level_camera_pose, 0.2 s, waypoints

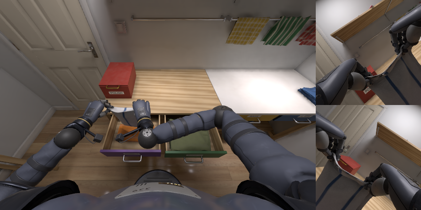R -106 452 335, -18 75 63, -20 -66 72, 0, tips 13 42 124, 22 51 126, 3 51 125, -13 47 122, -27 49 110. L -254 454 334, 18 75 63, -21 66 -72, 0, tips 15 -40 125, 22 -52 126, 3 -51 126, -12 -47 122, -27 -49 109. Base. Head 0 52. Camera 830, 0 79 62, 100 0 0
R474613334482575563480434572000t500500500i500500500m500500500r500500500l500500500 L437614334518575563479566428000t500500500i500500500m500500500r500500500l500500500 B500500500 E500500

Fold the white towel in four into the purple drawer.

R474617330481573565480432571000t506535480i497478489m501490495r500501500 L436618329519574564480567429000t505461478i497524489m502511494r500499500l500499500
